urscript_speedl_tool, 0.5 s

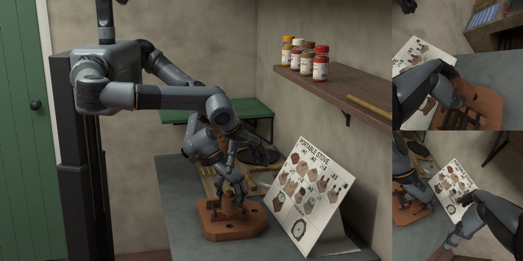R 130 531 1295, 0 100 0, 80 0 61, 96, tips 17 -13 122, 29 106 123, 6 107 125, -18 107 121. L 96 708 1425, 0 100 0, -83 0 56, 45, tips 16 -14 124, 26 -76 125, 6 -75 125, -14 -43 57. Base. Camera 845, -1 31 95, 100 3 0

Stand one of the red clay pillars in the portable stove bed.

speedl(in_tool([0.000, 0.000, 0.000, 0.00, 0.00, 0.00]), a=5) # right
rq_move(0) # right
set_thumb([0.000, 0.000, 0.000]) # right
set_index([0.000, 0.000, 0.000]) # right
set_middle([0.000, 0.000, 0.000]) # right
set_ring([0.000, 0.000, 0.000]) # right
speedl(in_tool([0.003, -0.003, 0.036, 0.00, 0.00, 0.00]), a=5) # left
rq_move(173) # left
set_thumb([0.000, 0.000, 0.000]) # left
set_index([0.000, 0.000, 0.000]) # left
set_middle([0.000, 0.000, 0.000]) # left
set_ring([0.000, 0.000, 0.000]) # left
set_base([0.000, 0.000, 0.000])
